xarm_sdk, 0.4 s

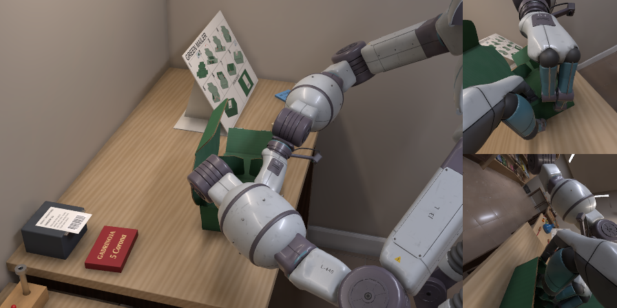R 584 163 60, 43 23 -87, -7 97 22, 5, tips 18 41 150, 25 76 154, 9 56 79. L 641 172 30, 0 -1 -100, -15 99 -1, 15, tips 22 -42 152, 30 -77 154, 6 -79 153. Base. Camera 327 1342 1028, 21 -81 -54, -97 -26 1
right.set_servo_cartesian([584.2, 162.9, 59.7, 165.6, 25.9, 177.9])
right.set_gripper_position(32)
right.move_thumb(18.3, 41.3, 150.4)
right.move_index(24.9, 76.3, 154.1)
right.move_middle(8.9, 56.3, 78.8)
left.set_servo_cartesian([640.7, 171.6, 29.9, -179.5, -0.1, -171.5])
left.set_gripper_position(109)
left.move_thumb(21.6, -42.1, 151.5)
left.move_index(30.1, -76.9, 154.2)
left.move_middle(6.3, -78.6, 153.4)
base.move(0.0, 0.0, 0.0)

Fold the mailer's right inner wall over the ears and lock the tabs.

right.set_servo_cartesian([579.8, 134.7, 117.4, 165.6, 25.3, 177.8])
right.set_gripper_position(113)
right.move_thumb(20.8, 32.9, 152.0)
right.move_index(22.8, 82.9, 155.1)
right.move_middle(8.9, 55.3, 90.6)
left.set_servo_cartesian([639.8, 170.6, 64.9, -179.5, -0.1, -171.5])
left.set_gripper_position(389)
left.move_thumb(21.5, -19.9, 153.3)
left.move_index(30.1, -96.4, 154.2)
left.move_middle(6.3, -98.1, 154.5)
